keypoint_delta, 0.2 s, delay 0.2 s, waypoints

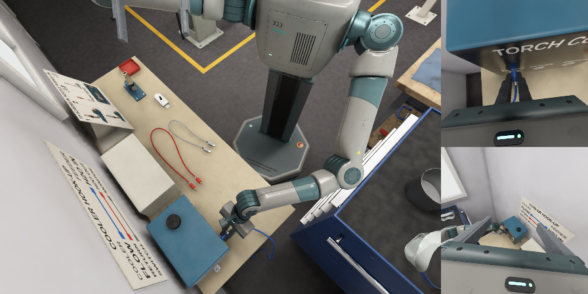R -168 328 435, 2 54 -84, -100 5 1, 128. L -56 999 84, -35 88 -31, -67 0 74, 16. Base. Camera 1862, -7 90 43, 100 7 0

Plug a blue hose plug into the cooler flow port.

R501499502500501499500501499 L502497503496502508507501494 B500500500
